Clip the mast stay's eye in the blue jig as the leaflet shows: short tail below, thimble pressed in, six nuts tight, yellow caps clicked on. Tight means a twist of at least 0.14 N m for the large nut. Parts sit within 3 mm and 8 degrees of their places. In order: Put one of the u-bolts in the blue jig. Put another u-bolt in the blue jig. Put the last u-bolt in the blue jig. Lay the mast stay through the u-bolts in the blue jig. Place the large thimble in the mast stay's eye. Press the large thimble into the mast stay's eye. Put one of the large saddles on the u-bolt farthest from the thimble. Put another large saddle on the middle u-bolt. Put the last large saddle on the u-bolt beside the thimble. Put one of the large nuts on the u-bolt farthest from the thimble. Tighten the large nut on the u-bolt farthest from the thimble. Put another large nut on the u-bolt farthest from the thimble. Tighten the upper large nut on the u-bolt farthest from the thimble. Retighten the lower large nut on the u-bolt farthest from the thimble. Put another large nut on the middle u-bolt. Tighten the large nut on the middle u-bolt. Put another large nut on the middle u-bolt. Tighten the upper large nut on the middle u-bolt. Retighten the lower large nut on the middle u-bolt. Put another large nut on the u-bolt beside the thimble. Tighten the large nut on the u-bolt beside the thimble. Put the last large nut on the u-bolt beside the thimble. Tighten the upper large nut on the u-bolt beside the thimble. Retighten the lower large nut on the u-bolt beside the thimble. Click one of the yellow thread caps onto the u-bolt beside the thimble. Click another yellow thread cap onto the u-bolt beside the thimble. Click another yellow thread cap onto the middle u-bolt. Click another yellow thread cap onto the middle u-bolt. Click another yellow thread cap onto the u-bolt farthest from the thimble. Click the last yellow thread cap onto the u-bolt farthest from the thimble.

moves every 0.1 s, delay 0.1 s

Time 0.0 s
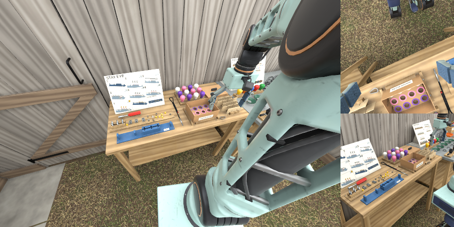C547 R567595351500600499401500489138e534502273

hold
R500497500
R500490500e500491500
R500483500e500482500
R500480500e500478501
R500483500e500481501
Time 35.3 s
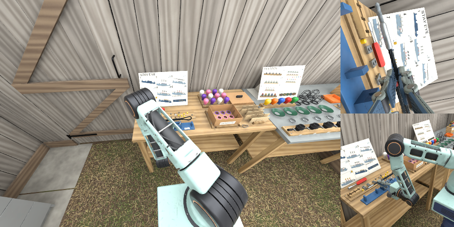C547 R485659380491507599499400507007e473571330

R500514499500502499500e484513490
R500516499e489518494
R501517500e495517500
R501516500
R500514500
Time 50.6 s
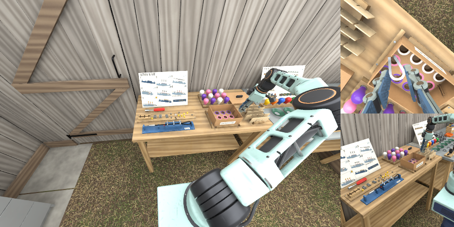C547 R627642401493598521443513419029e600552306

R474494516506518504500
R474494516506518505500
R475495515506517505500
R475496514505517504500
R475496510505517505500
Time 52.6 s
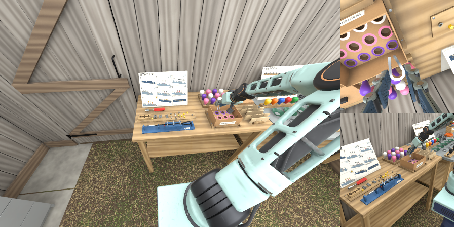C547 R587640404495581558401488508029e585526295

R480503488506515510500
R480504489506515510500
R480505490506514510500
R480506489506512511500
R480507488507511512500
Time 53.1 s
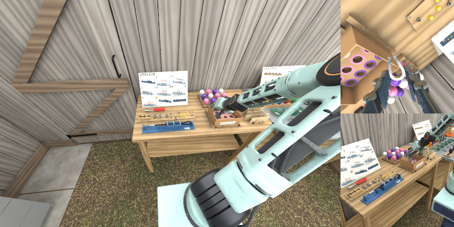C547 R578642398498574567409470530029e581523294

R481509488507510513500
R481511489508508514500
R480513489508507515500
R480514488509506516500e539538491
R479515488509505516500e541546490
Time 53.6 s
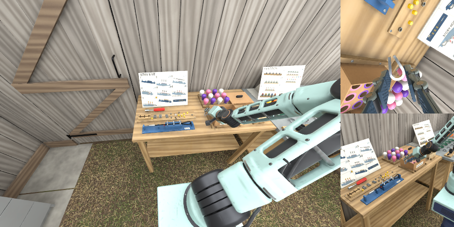C547 R567647392494563577427445540029e593532290

R480515489509505516500e539553489
R481515488509506516500e535557489
R480515488509506515500e532563488
R480515488509506515500e528568486
R480514488509505516500e521569484
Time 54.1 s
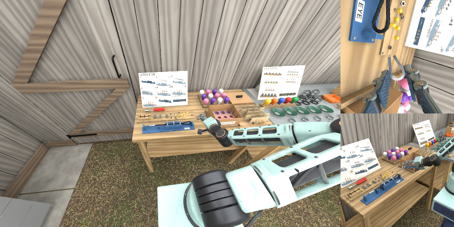C547 R556655385488546588451420535029e613561285

R480515487509506516500e516573482
R480515488509506515500
R480515488509505515500
R480515488509506516500
R481514489508506515500
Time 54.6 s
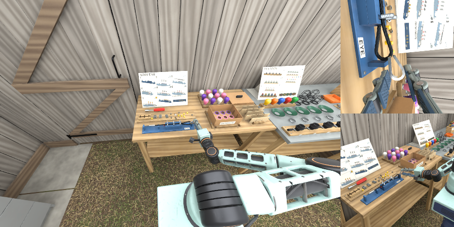C547 R544664378488524596484404522029e619608273

R484515496506503510500
R487516502503502506500
R493510503
R498503501500500500500
R500500500
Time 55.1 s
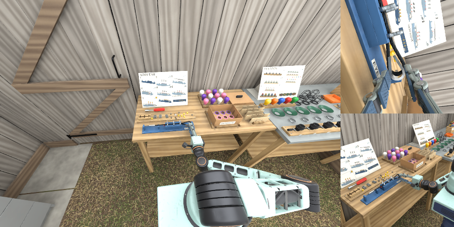C547 R537670377491515598499401515029e615623272

hold
hold
R499500503500500501500
R497500506500500502500
R496501509499500502500e498502511
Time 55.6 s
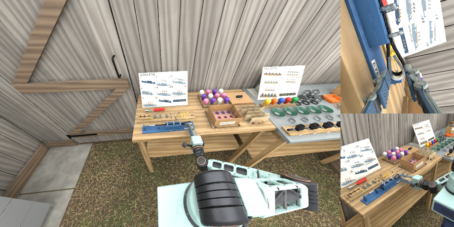C547 R537670379490515598500401515029e615624273

R497501509499501502500e499498516
R498501509e499495519
R499501509e499495516
R499501508e500497510
R500500506
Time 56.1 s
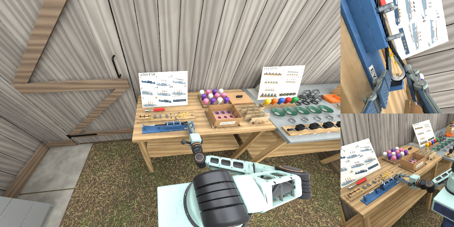C546 R535671383490516598502401516029e614622280

R500500506500500500500
hold
hold
R500500503
R500500501500500500510
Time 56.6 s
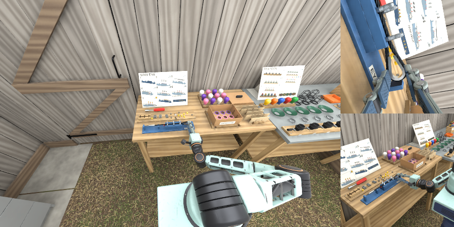C546 R535671383490516598502401516029e615622280

R500499500500500500506
hold
hold
R500500499
R501500495
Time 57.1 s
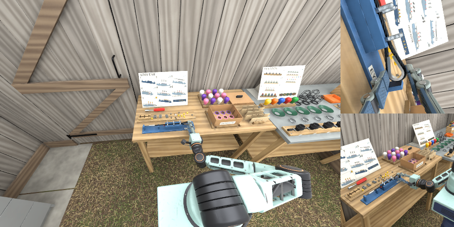C547 R535670382490516598502401516036e615622280

R501499492
R498499493
R494500497
hold
R498500500
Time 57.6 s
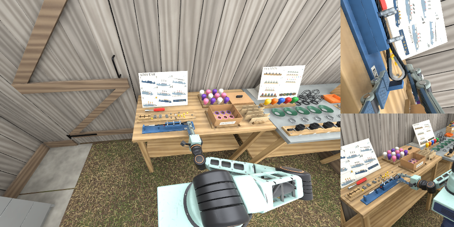C547 R534670380490516598502401516036e615622279

hold
R500500500500500500474
hold
hold
hold
hold
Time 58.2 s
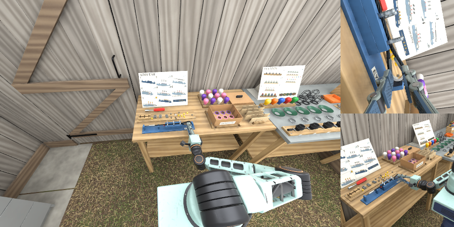C547 R534670380490516598502401516013e615622279

hold
R500500501
R499501504
R499501507
R499501508
R499502508
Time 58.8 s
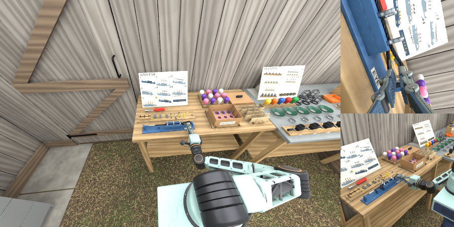C547 R534670381490516598502401516009e614623280

R499502509e498497513
R499502512e498494518
R499503513e498493518
Re497495516
R499503513
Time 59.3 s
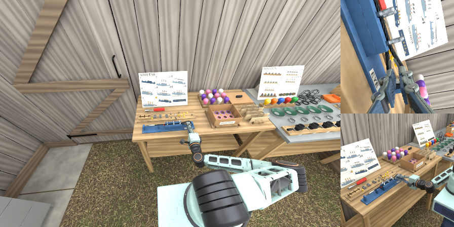C546 R534670384491515598502401515009e614620287

hold
hold
R499502510
R499501505
R500500495
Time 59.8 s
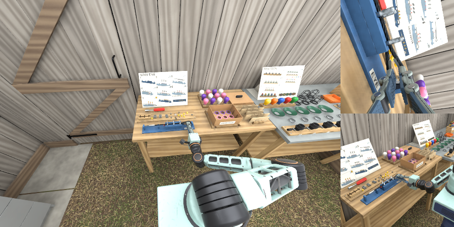C546 R534670383491515598502401515009e614620286

R501498485
R502497479
R502496480
R501498489
hold
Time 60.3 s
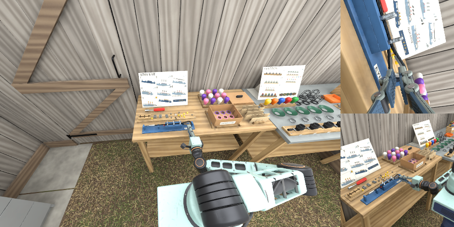C547 R534669374490516598502401516009e616618281

hold
hold
R501480499
R503462500500500499500
R509464508499498494500
R516473518499496490534
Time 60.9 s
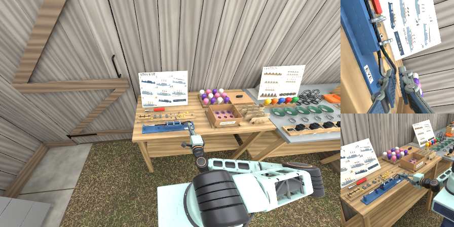C546 R536659374490516598500401516009e618607281

R523483527498494487500
R528490532498493484500
R529493533498492483500
R530493533497492483500
R529493533497493483500
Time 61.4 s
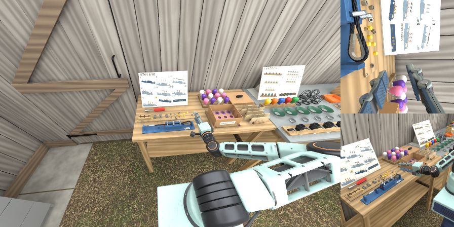C547 R548652388484523596474405518043e618582285

R530493534498493483500
R529493533498493483500
R530493532497493483500
R529493533497493483500
R529493533497493483500
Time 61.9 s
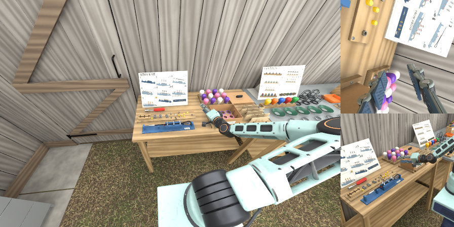C547 R566648408479534592440422516043e611561292

R530494533497493483500
R529494533498493483500
R530494533498494483500
R530493533497493482500
R529494533497493483500
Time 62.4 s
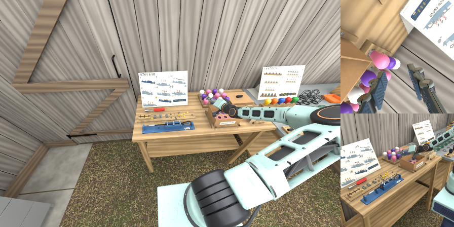C547 R582645427479546587416446508043e609562297

R530494531498494483500
R530494530497494483500e505532509
R526495525496494484500
R520496514494495486500
R512496502492496487500
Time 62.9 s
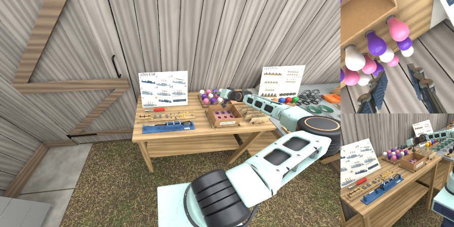C547 R597642442484557581403475499043e611576302

R503496487490498489500
R495497474487500491500
R488498462485502493500
R485499457484502494500e484454493
R490501470489502496500e490475495
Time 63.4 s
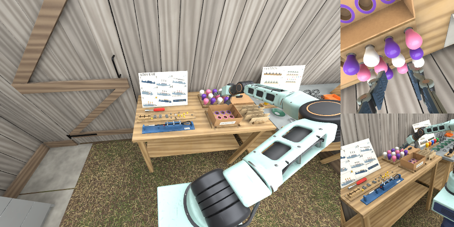C547 R596641430494576565400492501043e604554302

R497501489495501499500e497493498
R500502499
hold
R497500497499500500500
R490500480493501498500
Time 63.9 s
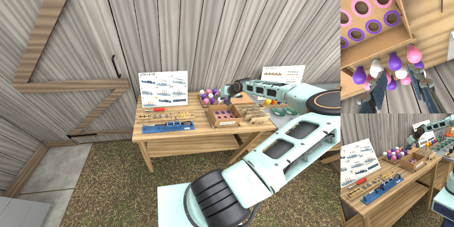C547 R594641425497580560400494503043e603552301

R482500464487503497500
R474500461485506497500
R470503469486508498500e476475508
R466505479488511500500e477483514
R462506488490513502500
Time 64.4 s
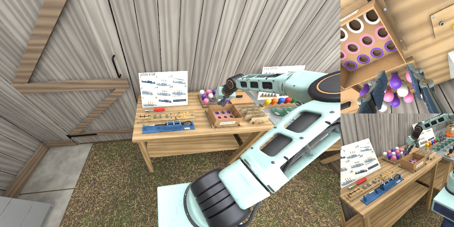C546 R584641410504590543401500511043e594539302

R457506496492515504500
R454507501494517504500
R453507504495517504500e473499528
R452508505496517505500e476504527
R452508505496518505500e475506527
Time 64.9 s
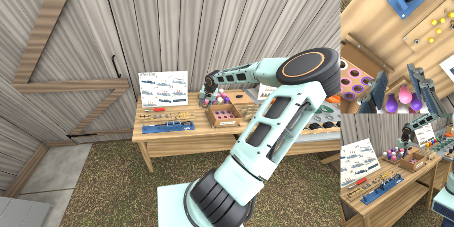C547 R558645407509596527410497543043e577535318

R453507505495518504500e474508526
R452507505495518504500e473509526
R453508505496517505500e474510524
R453507505496517505500e474512523
R451507505496518505500e473514522
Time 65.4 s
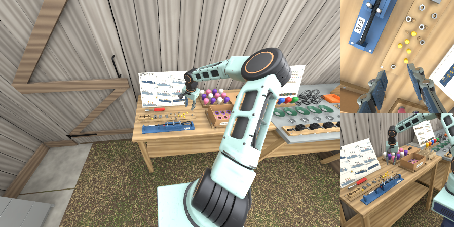C547 R532649410509598515430495571043e562541332

R453507505496518504500e473515521
R453507505496518504500
R452507505496517505500
R452508505496517505500
R455509505496517504500
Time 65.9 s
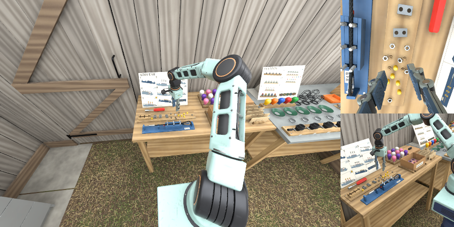C547 R509653413505600506455497589043e550548341

R459511504497516504500e476520513
R477520500499510503500e490518510
R496528497500504501500
R504527496500501501500
R504520497
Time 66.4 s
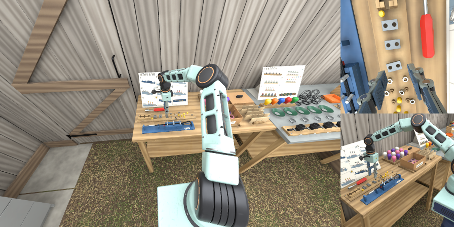C547 R493662414501600500477500597043e539558347

R503510499
R502502500
hold
R500500500
R500501500
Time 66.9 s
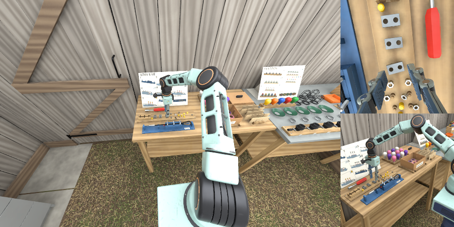C547 R494667413500600500477500597043e541559348

R500507498
R500513497
R500515497
R500513499
R499510500500499500500
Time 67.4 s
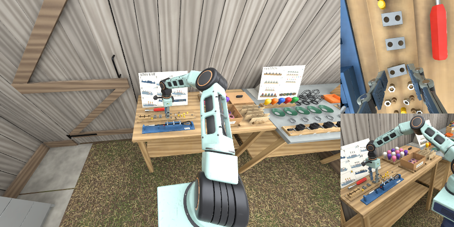C547 R494672412500600500477500597043e540561348

R499506500
R500503500
hold
hold
R500500500500500500460
R500500500500500500460
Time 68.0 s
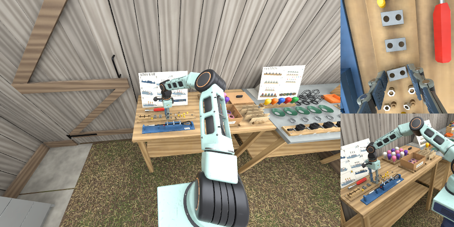C547 R494675412500600500476500597043e540563349

R500500500500500500460
R500500500500500500463
hold
hold
hold
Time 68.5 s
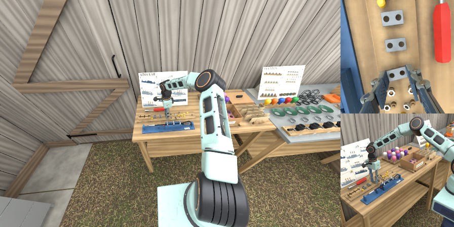C547 R494675412500600500476500597035e540563349

hold
R501488497500501500500
R502476492e507482493
R504469480500503500500e513470486
R507469467500505500500e515462480
R508470460499506500500e514459475
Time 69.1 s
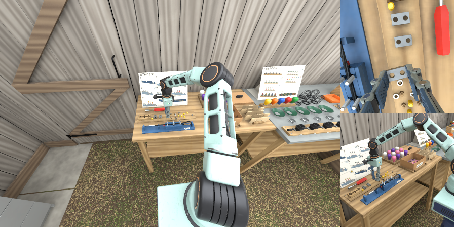C547 R495665405500600501479499598035e543555345

R508471459499507500500e512461474
R508475461499506500500e510465474
R507482467498505500500e507474478
R503497481498503500500e503490491
R501510493e500502502
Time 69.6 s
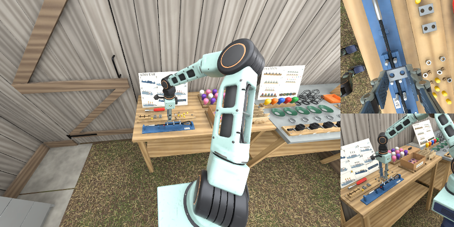C546 R500653386500600501490499599035e549534331

R500512499e500506505
hold
hold
hold
R496501499
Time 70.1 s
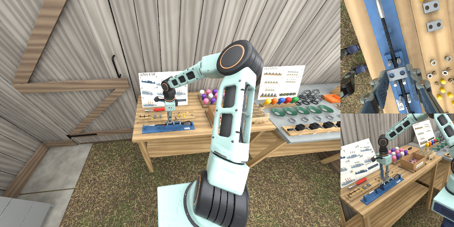C547 R500656385500600500490500600035e549535332

R492502498500500501500
R491504498
R493506498
R496507499
R499505500
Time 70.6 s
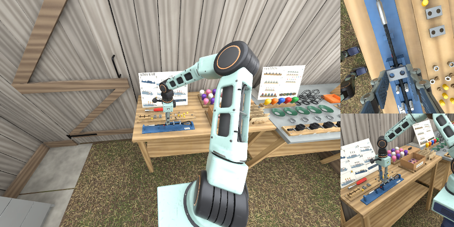C547 R496658384499600500490500600035e547536334

R500502500
hold
R500500500
hold
R500501500
R500503500
R500506500
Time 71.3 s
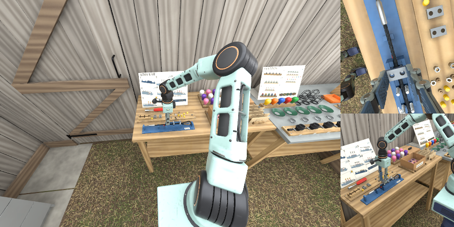C547 R496659384499600500490500600035e547537334

R500510500
R499513500
R499511499
R500508500
hold
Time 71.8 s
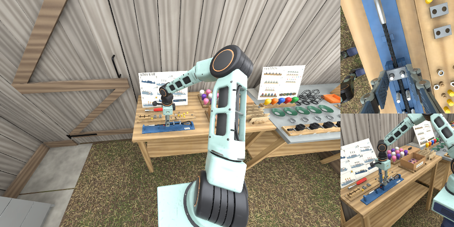C547 R496665384499600500490500600035e546540336

R500501500
hold
hold
hold
R500501500500500500510
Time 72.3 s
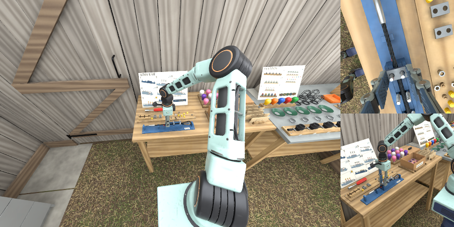C547 R496665384499600500490500600035e546540336

R500501500500500500508
hold
hold
hold
hold
R500492500e505497497
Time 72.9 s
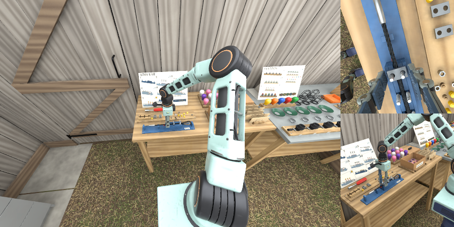C547 R496665384499600500490500600043e546540336

R500484500
R500476502
R497473505
R492482514
R488497524
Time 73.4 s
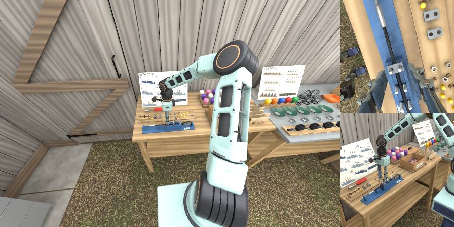C546 R494654387499600500490500600043e546536334

R482510532e486527522
R480517537e483534525
R480519538e478536524
R480520538e475537521
R483520531e478532516
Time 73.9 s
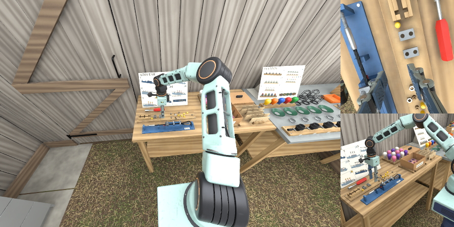C547 R484662406499600499490501600043e535554346

R489517522502500499500e484525511
R494510512
hold
hold
hold
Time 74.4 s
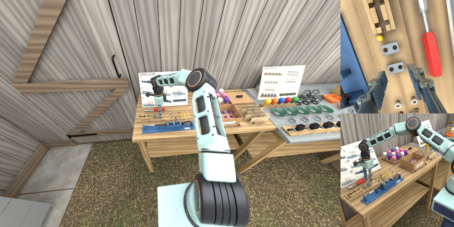C547 R481667412500600500490500600043e531561349

hold
hold
R499507499
R499514499499500501500
R499516499
R500514499
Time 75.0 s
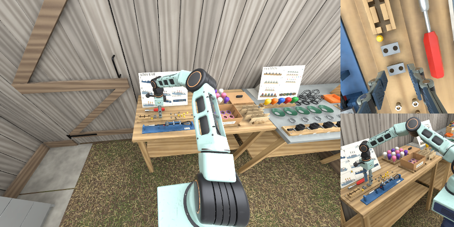C547 R481670412500600500490500600043e531563350

R500511499
R500507500
hold
hold
R499500500500500500460
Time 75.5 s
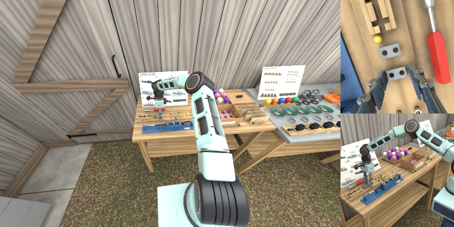C547 R481675412499600499490501600043e530565350

R500500500500500500460
R500500500500500500460
R500500500500500500463
hold
hold
